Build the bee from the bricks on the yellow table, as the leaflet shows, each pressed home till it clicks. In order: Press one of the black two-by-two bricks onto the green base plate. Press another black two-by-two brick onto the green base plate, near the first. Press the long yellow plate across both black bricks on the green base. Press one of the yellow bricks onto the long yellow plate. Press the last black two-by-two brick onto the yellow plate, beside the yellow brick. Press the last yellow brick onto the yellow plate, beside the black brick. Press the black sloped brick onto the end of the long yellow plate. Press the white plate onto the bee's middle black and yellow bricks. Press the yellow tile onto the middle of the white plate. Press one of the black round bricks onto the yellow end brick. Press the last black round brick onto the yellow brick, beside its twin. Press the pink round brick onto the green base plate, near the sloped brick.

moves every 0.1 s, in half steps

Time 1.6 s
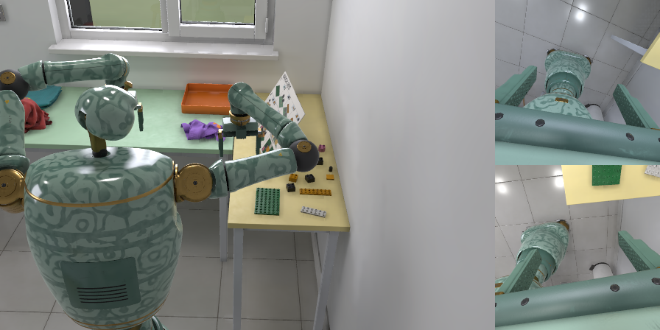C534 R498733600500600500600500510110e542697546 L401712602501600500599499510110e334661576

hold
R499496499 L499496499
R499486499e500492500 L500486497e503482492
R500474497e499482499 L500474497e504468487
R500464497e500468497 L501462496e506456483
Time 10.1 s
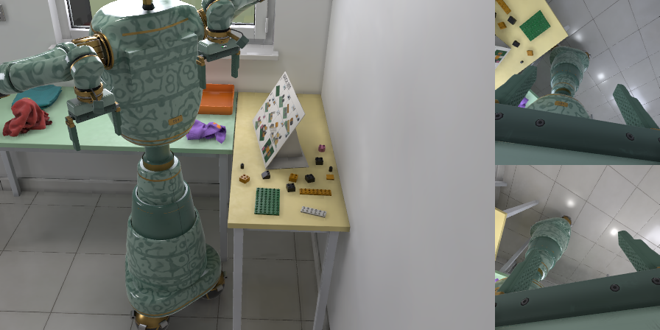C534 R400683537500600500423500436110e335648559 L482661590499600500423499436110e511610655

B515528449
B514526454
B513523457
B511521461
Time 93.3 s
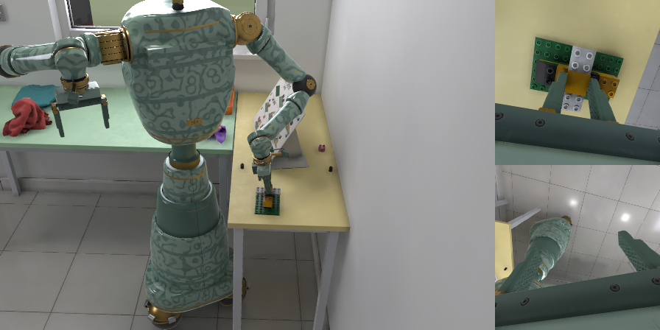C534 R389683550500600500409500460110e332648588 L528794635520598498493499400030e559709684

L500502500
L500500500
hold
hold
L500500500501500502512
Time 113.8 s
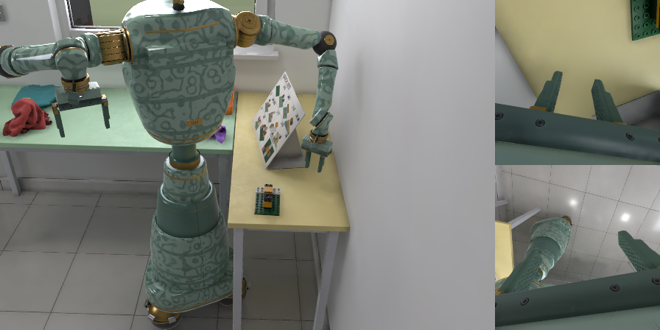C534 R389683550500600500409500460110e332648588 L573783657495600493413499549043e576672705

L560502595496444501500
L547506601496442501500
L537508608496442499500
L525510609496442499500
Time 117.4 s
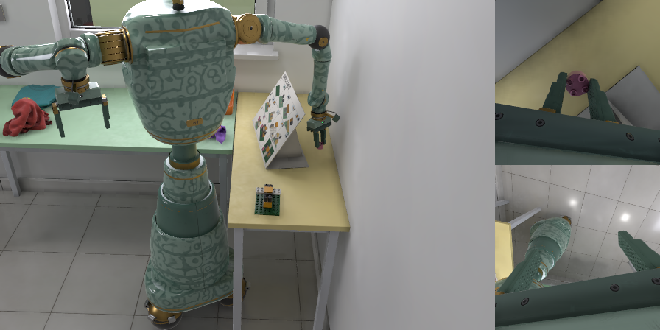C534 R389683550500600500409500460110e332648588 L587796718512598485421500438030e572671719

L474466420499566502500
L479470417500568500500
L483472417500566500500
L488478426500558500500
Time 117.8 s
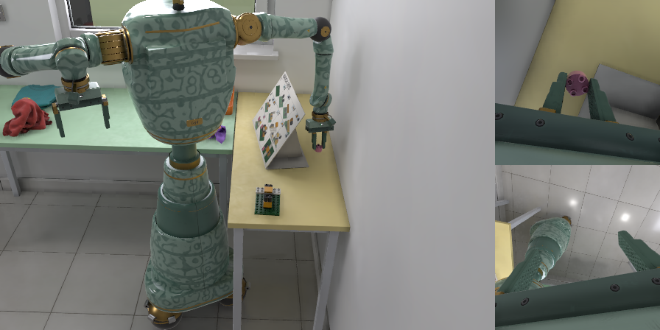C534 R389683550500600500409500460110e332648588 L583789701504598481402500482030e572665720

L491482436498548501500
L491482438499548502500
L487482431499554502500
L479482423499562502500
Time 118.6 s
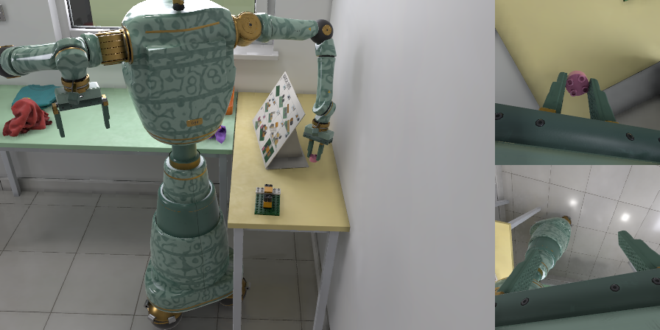C534 R389683550500600500409500460110e332648588 L572783673488598485421500561030e574667716

L423498454498566501500
L419502462499564502500
L419504466501564502500e506524465
L418506471500566500500
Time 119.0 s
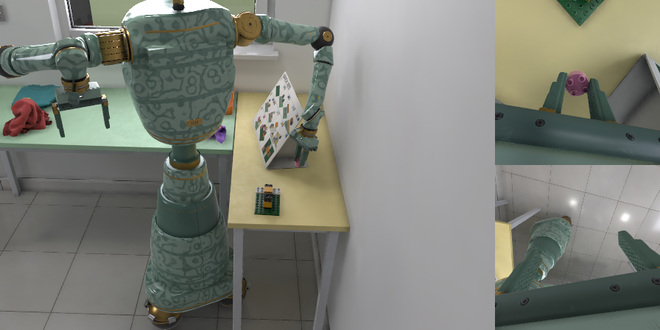C534 R389683550500600500409500460110e332648588 L555784664482598491458500591030e575672710

L418506473500566500500
L416508478501564502500
L415508476501566502500
L416512478498566501500
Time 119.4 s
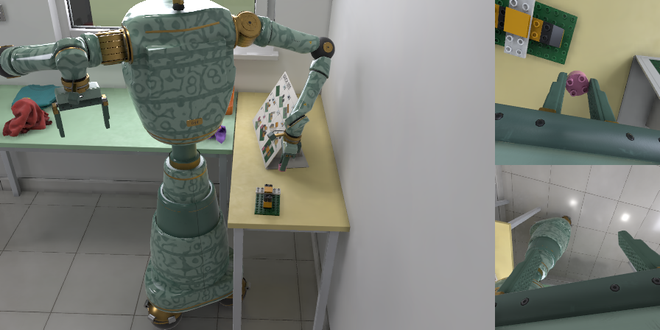C534 R389683550500600500409500460110e332648588 L538785659480598501505500600030e575680701

L416514480498564501500
L419520481500562500500
L428530482500552500500
L440542487500540500500
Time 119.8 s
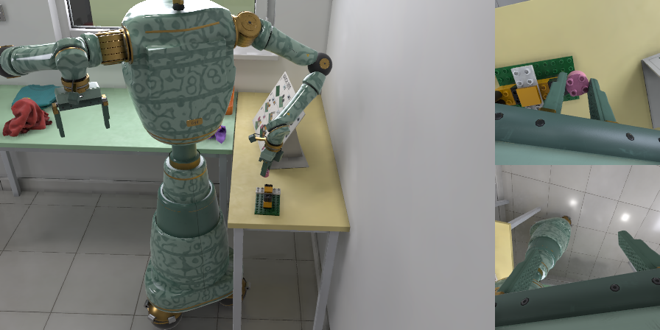C534 R389683550500600500409500460110e332648588 L522790655482598509547500588030e571691688

L464552492500522500500
L487556498
L500548500
L501534502
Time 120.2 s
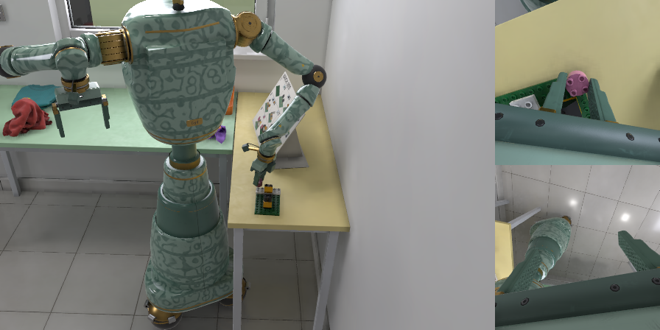C534 R389683550500600500409500460110e332648588 L517801654483598511556500583030e566699682

L501516502
hold
hold
L505500494
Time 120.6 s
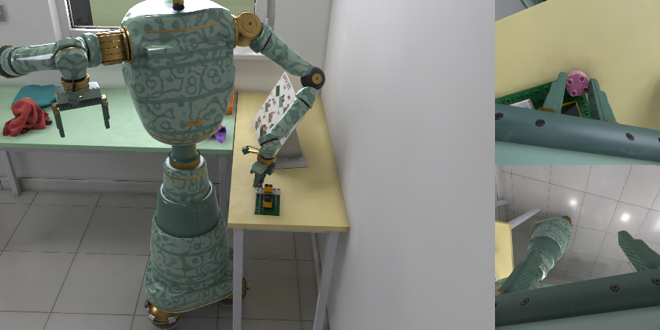C534 R389683550500600500409500460110e332648588 L517803654483598511556500583030e565700682

L507500489
L510502486
L509502489
L506500494
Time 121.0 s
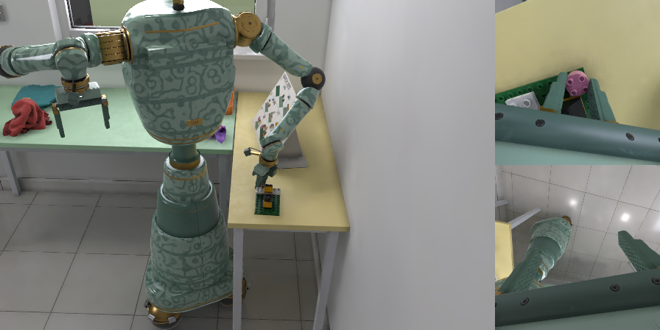C534 R389683550500600500409500460110e332648588 L519804651483598511555500583030e565700681

hold
hold
L500502500
L500504500
L500504500
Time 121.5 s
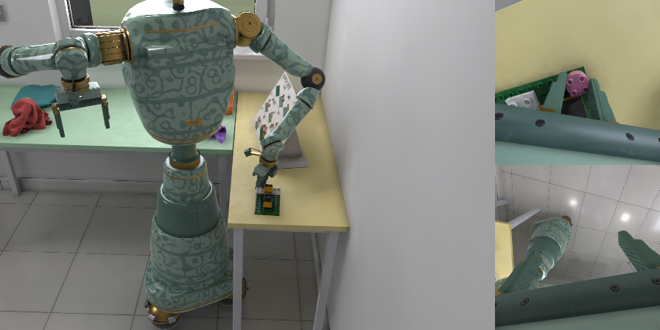C534 R389683550500600500409500460110e332648588 L519804651483598511555500583030e565700681

L501504502
L501506502499500498500
L500510500
L498512501
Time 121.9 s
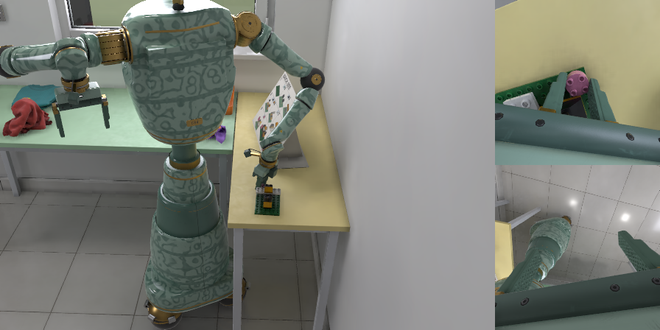C534 R389683550500600500409500460110e332648588 L519805651484598511555500583030e565700680

L498516501
L498516501
L498516501
L498514501
L498508501
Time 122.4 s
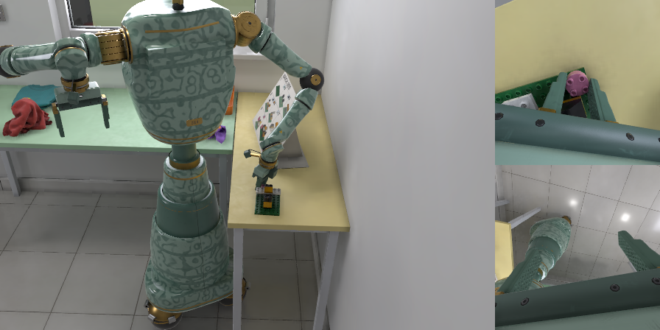C534 R389683550500600500409500460110e332648588 L519805651484598511555500583030e564701680

L500500500
L500498500
hold
hold
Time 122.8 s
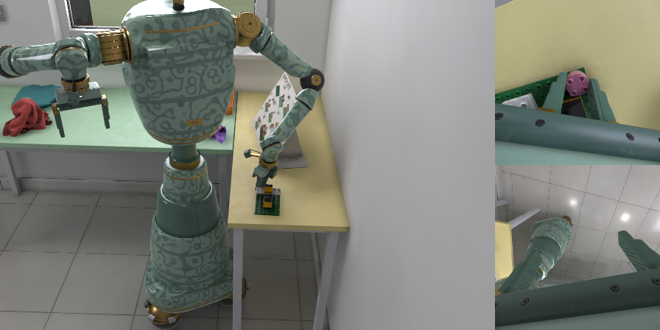C534 R389683550500600500409500460110e332648588 L519805651484598511555500583030e565701680

L500498500500500500512
hold
L500498500
L501486502
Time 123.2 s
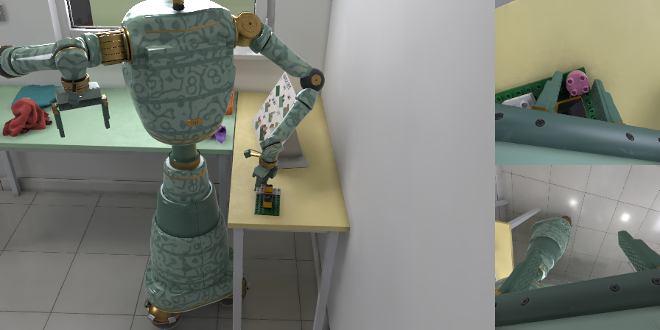C534 R389683550500600500409500460110e332648588 L519805651484598511555500583042e565701680

L501468502
L500446500
L500430500
L505414511
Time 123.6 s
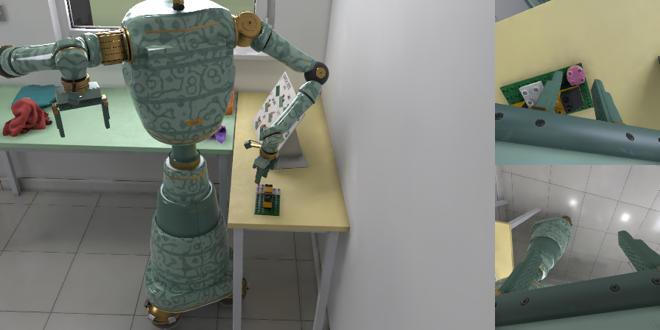C534 R389683550500600500409500460110e332648588 L520793652484598511556500583042e568695683

L513404523
L521406542
L527414561
L530430570
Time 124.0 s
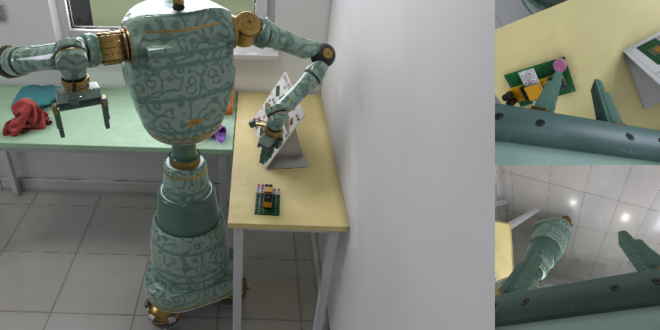C534 R389683550500600500409500460110e332648588 L524774661484598510555500583042e575682695

L532444570
L529456562
L525468553
L517478541
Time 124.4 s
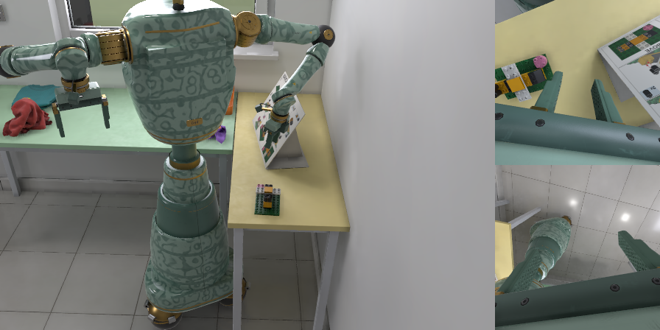C534 R389683550500600500409500460110e332648588 L529766673484598510555500583042e575670710

L511486528
L507494515
hold
hold
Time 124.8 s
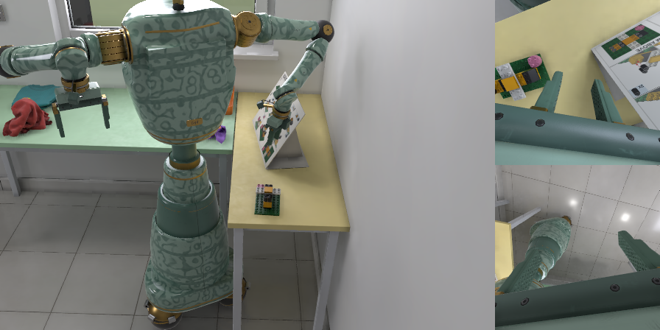C534 R389683550500600500409500460110e332648588 L530765676484598510556500583042e574666714

hold
hold
hold
hold
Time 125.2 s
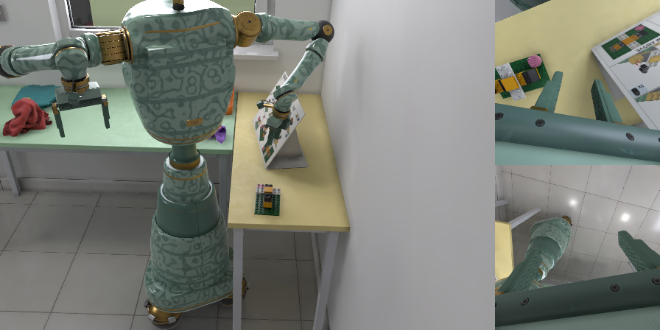C534 R389683550500600500409500460110e332648588 L530765676484598511556500583042e574666714

hold
hold
hold
hold
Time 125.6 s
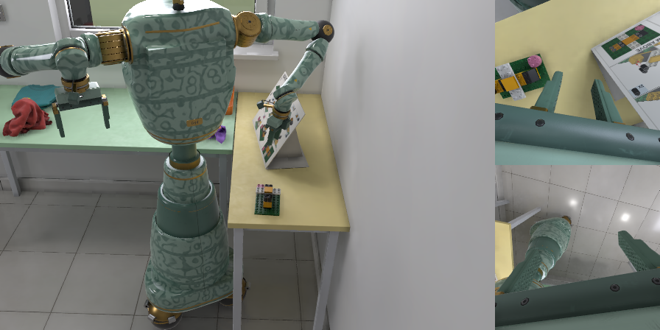C534 R389683550500600500409500460110e332648588 L530765676484598511556500583042e574666714

done
